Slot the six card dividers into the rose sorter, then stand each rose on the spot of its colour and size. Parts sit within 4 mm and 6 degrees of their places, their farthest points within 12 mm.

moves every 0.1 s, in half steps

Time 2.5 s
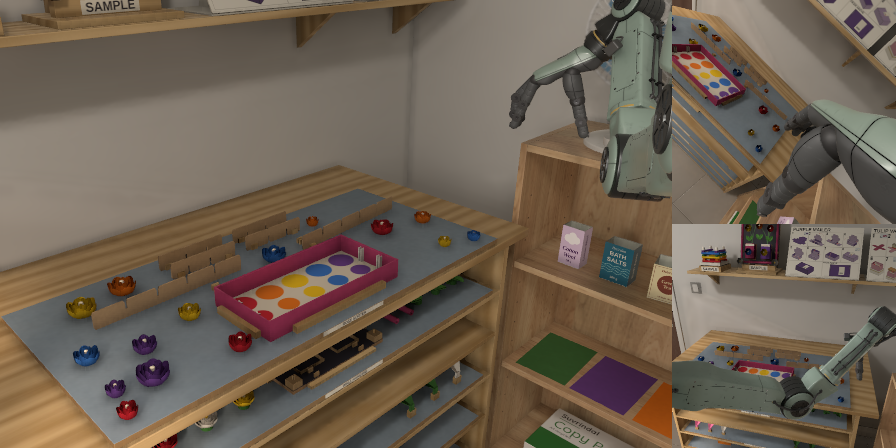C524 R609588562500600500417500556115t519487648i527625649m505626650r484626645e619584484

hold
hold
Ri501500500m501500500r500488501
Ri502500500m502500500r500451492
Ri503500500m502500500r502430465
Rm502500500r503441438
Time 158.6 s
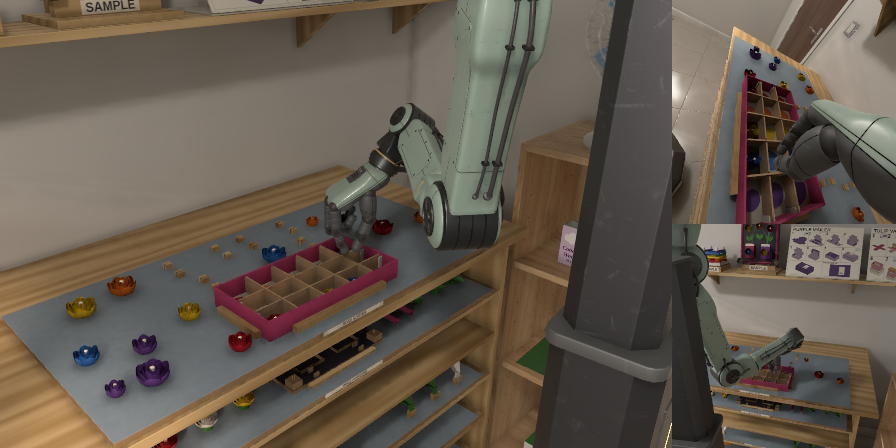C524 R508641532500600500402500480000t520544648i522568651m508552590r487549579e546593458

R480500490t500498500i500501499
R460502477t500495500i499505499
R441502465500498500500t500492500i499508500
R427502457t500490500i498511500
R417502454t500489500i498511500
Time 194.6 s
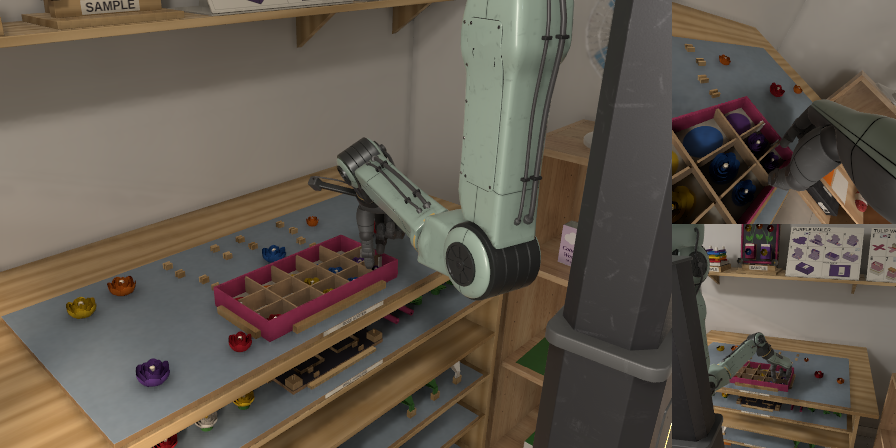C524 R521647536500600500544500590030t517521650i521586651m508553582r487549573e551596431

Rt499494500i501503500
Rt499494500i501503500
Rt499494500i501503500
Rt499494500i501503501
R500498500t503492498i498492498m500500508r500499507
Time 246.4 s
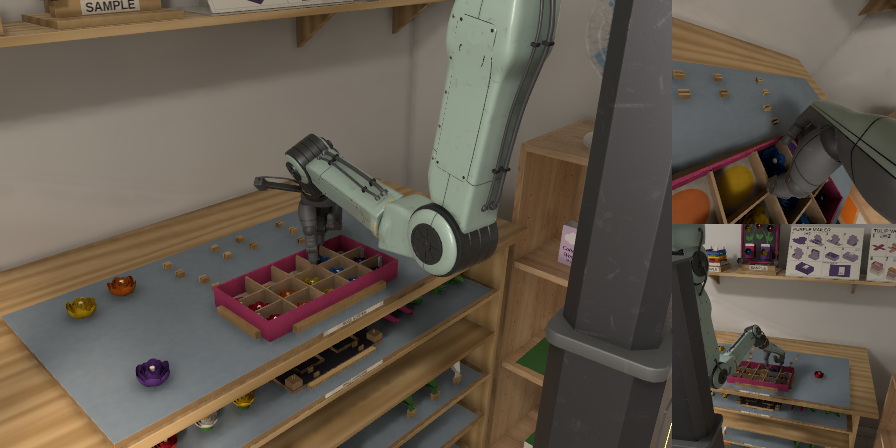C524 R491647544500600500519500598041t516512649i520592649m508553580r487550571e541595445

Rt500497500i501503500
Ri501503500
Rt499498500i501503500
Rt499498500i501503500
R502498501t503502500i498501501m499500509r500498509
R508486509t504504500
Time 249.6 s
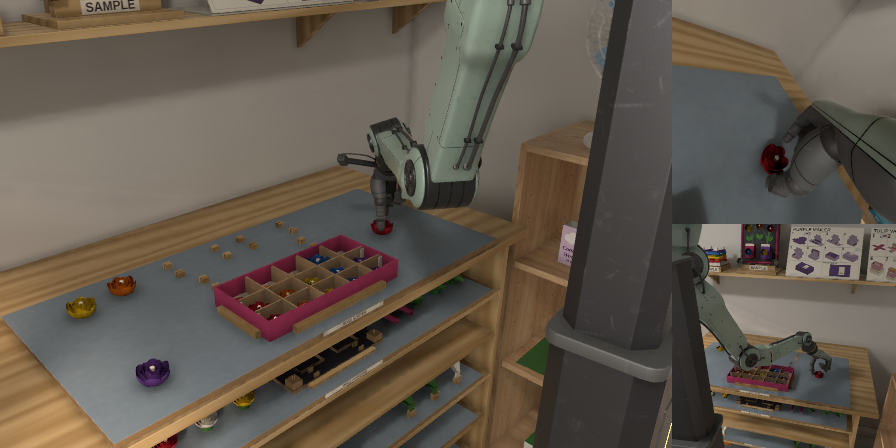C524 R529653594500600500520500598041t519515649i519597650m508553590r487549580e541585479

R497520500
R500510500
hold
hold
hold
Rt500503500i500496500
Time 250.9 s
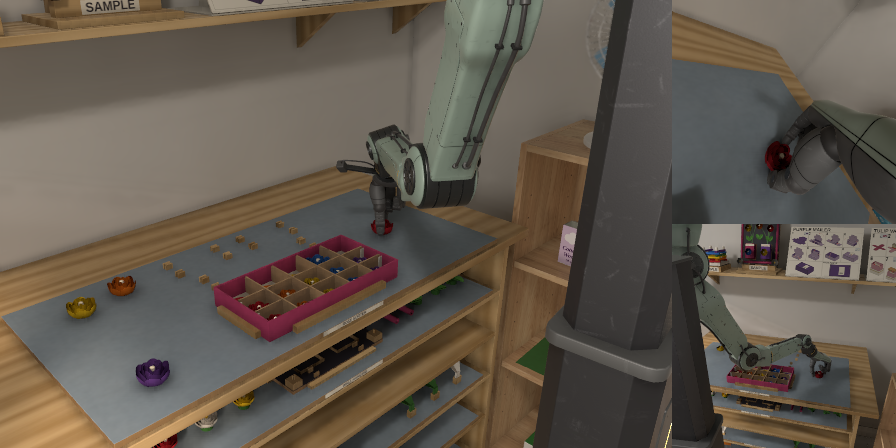C524 R528656594500600500520500598032t519520649i519590650m508552590r487549580e541585479

R500490500
R500472500t500506499i500494499m500500496r500500496
R495454494m500500496r500500497
R486440485r500500497
R471446465t501505500m500500496r500501497
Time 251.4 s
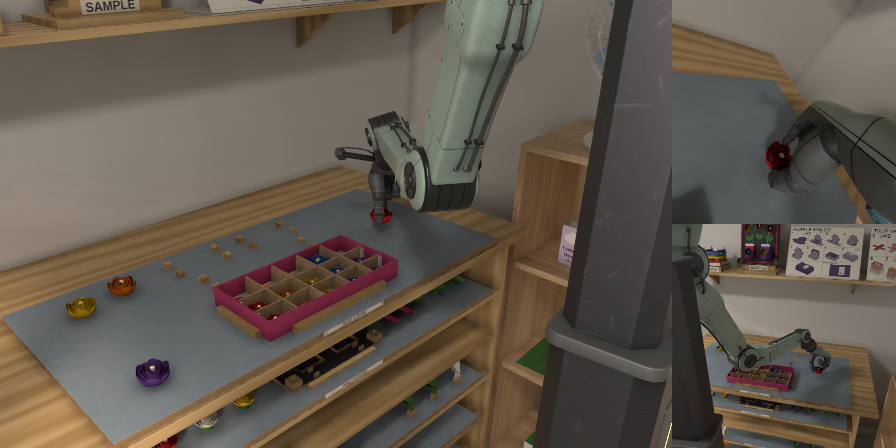C524 R527647593500600501520499598030t519522648i519589650m508553583r487549574e541586477

R451468443
R437488427
R431496422
R431500422
R431502422t500505499i501495500
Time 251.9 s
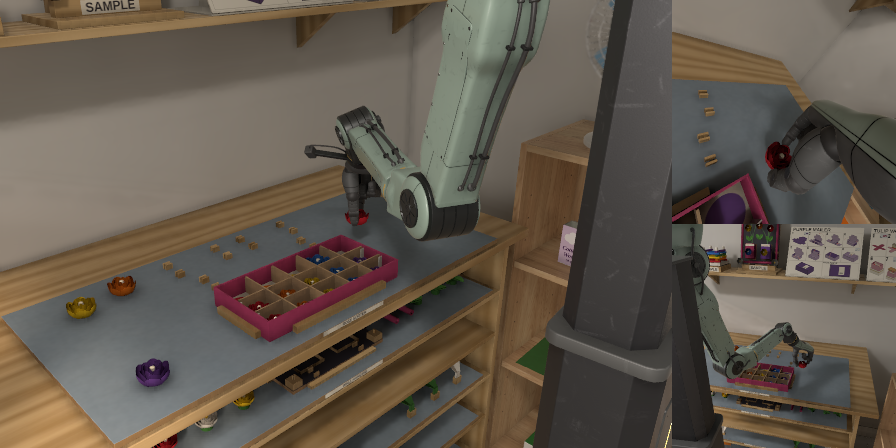C524 R511642574500600501520499598029t520522649i519588650m508553580r487550572e539592462

R431502422
R432502421
R432502421
R431502422
R431502422
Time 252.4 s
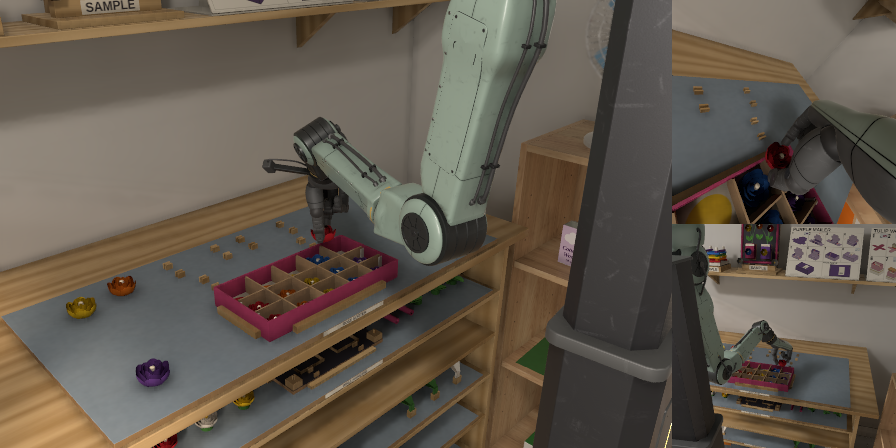C524 R492642553500600501520499598027t520523648i520587650m508553580r487550572e538594451

R431502422
R431502422
R431502422t499505499i500495499
R431502422
R431502422
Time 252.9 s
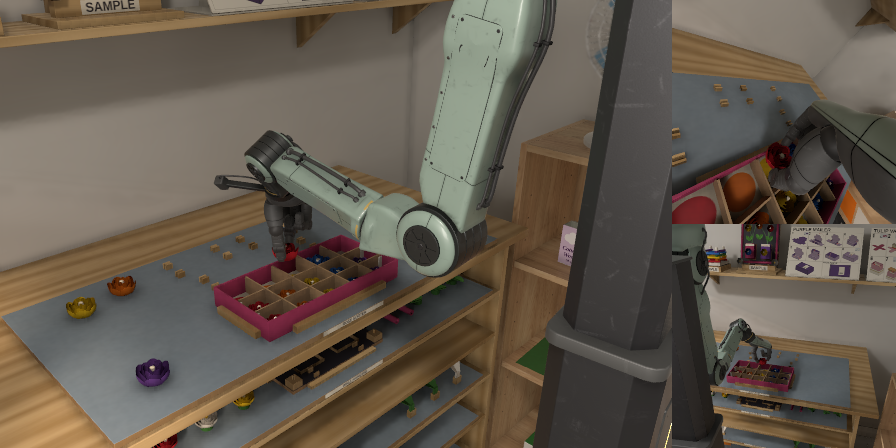C524 R473642531501600501520499598026t519524648i519586650m508553580r487550572e537595445

R432502424
R436500429
R444504438
R454512448t501504500
R466520462
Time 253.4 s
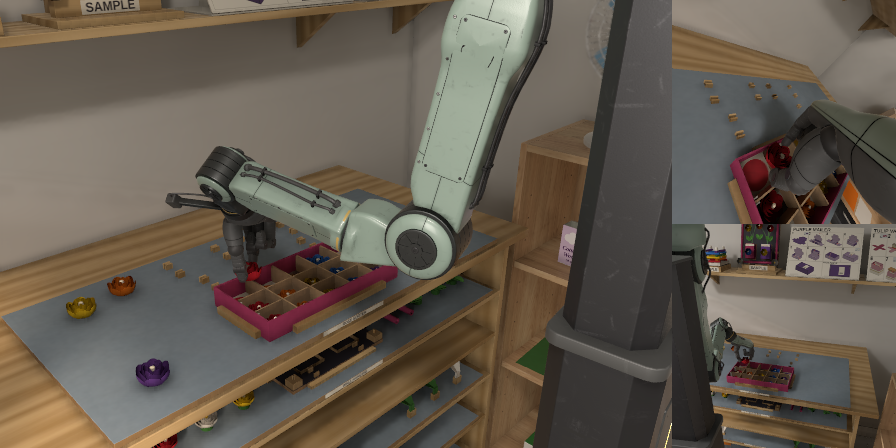C524 R458643513501600501520499598026t519525648i519586650m508553580r487550572e532594443

R480524480
R492520491
R498510499
hold
hold
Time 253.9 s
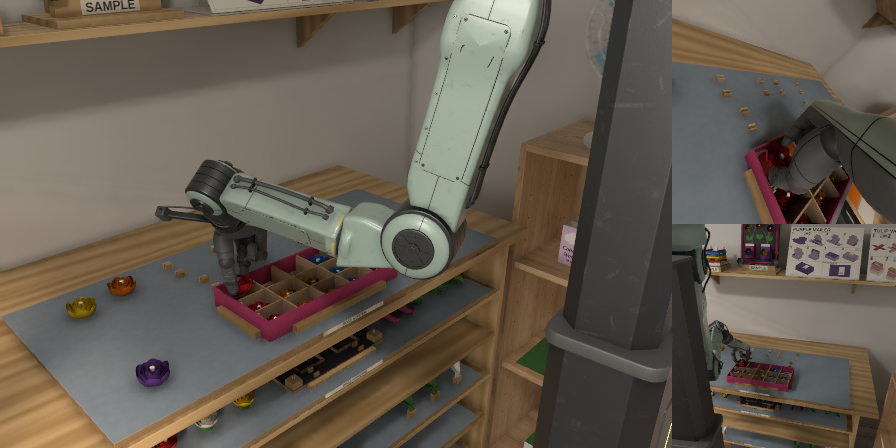C524 R455647510500600501520499598025t519525648i520586650m508553580r487550572e531594443

hold
Rt499494500i499503500
Rt498495501
Rt498493500
Rt498493500i500503500
Rt499493500i501503500
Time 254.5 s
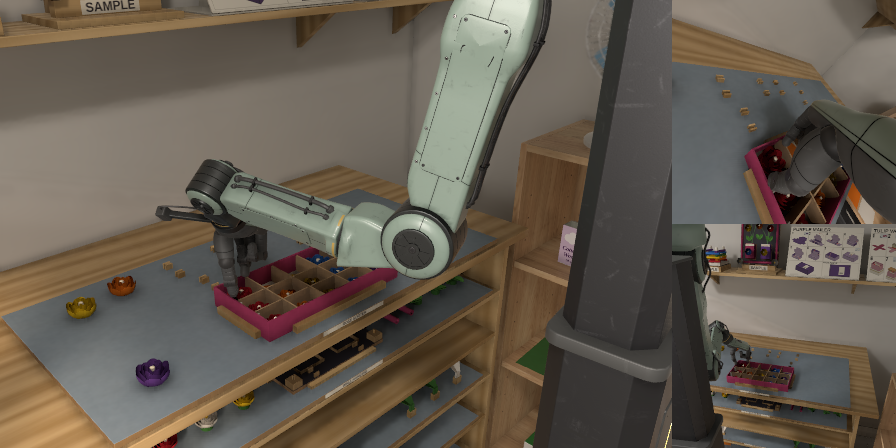C524 R455647510500600501520499598034t517518649i519589650m508553580r487550572e531594443

Ri500503500
Rt500496500i501503500
Rt500497500i501503500
Rt500497500i501503500
Ri501503500
Rt499498500i501503500
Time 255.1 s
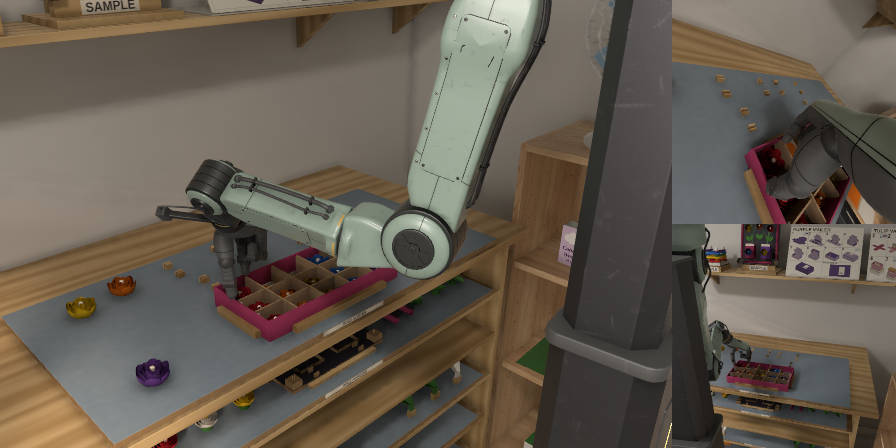C524 R455647510500600501520499598045t516510649i521596650m508553580r487550572e531594443

Rt499498500i501503500
R500498497t503502500i498501500m500500509r500499508
R495484486499498502500t503505500
R487472470500496500500
R476478446500492500500t501501500i500498500r500500502
R467490425500490500500t501504500i501495500m500500498r500500498
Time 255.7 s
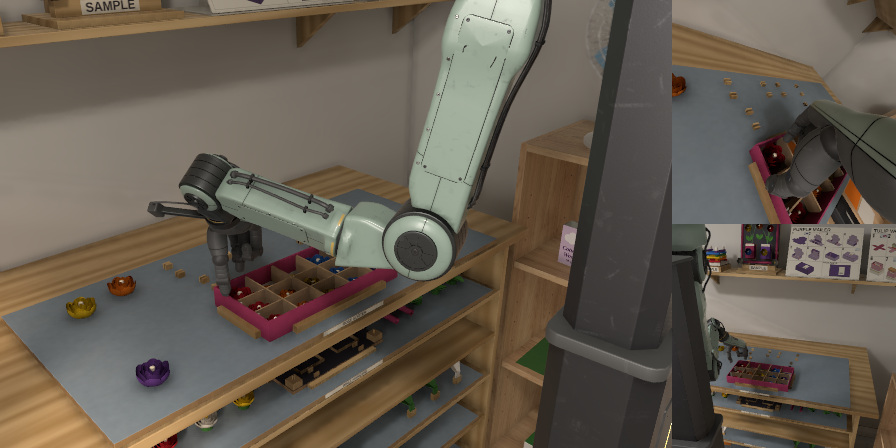C524 R452643504500600501517500599042t519514649i519597650m508553589r487549580e531594442

R461500410500488500500t500501500i500501500m500500501r500499500
R457504405498486499500i500502500m500500501r500500501
R458506403498486499500
R458506403497486500500
R457504405497486500500t501500500
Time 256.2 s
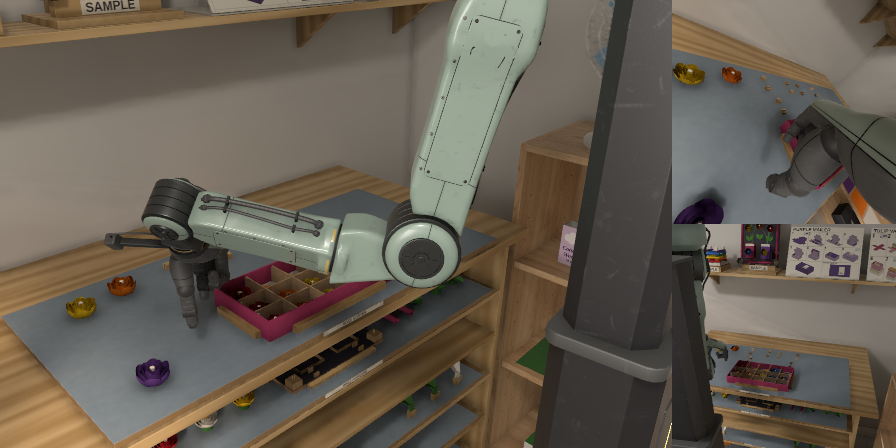C524 R441644478500600501504499600041t519515649i520597650m508553590r487549580e529594437

R457504407497488500500
R463506417497488500500
R469506429499490502500
R477510447499492502500
R484512465
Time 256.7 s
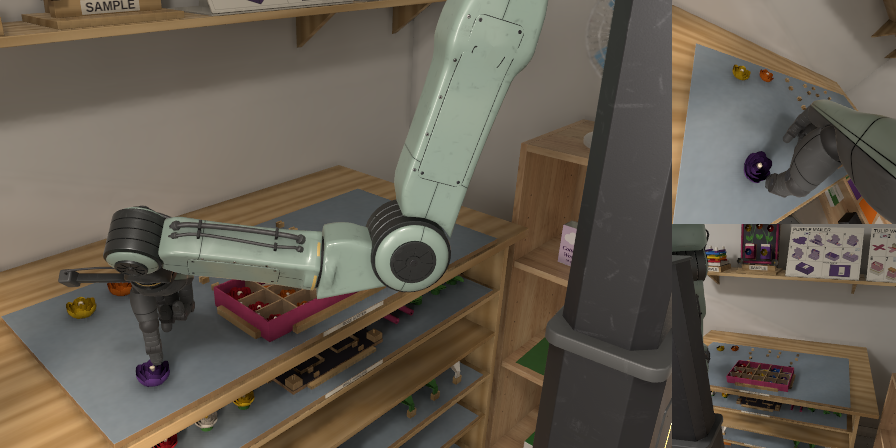C524 R432646457500600501494499600041t520515649i520597650m508553590r487549580e524593433

R492510481
hold
hold
hold
R494512501
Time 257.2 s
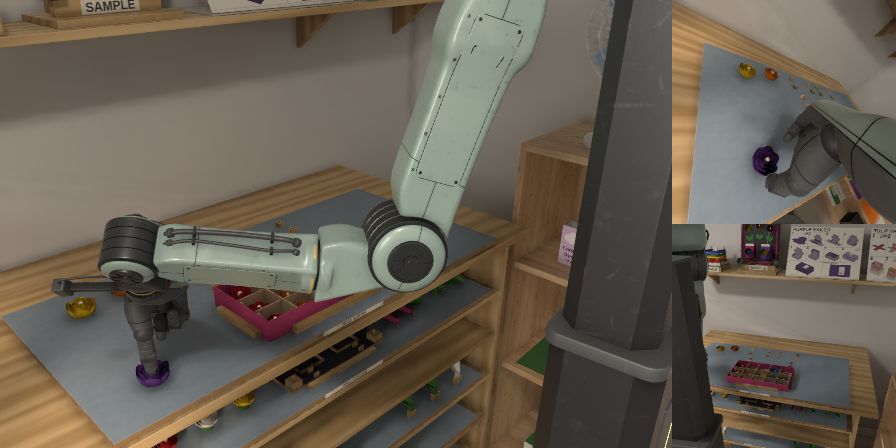C524 R430647454500600500494500600041t520515649i520597650m508553590r487549580e523592432

R488526499
R488532499
R491532498
R496528499
R500520500500498500500
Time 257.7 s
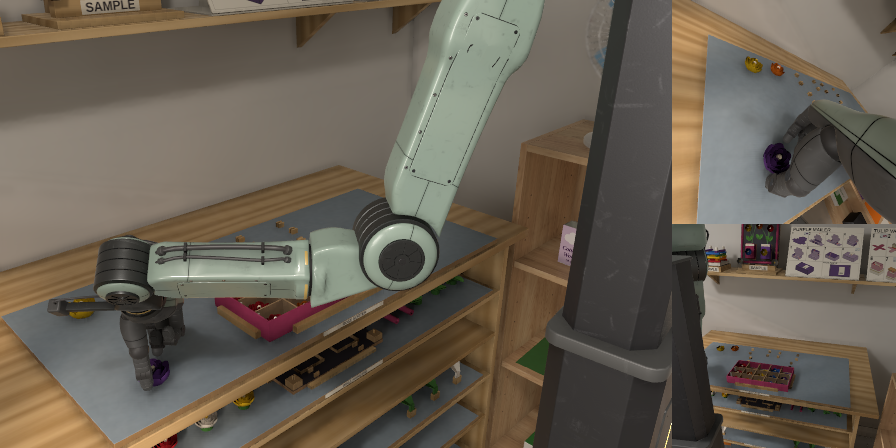C524 R428655454500600500494500600041t520515649i520597650m508553590r487549580e520592432

R500510500
hold
hold
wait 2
R499498502
hold
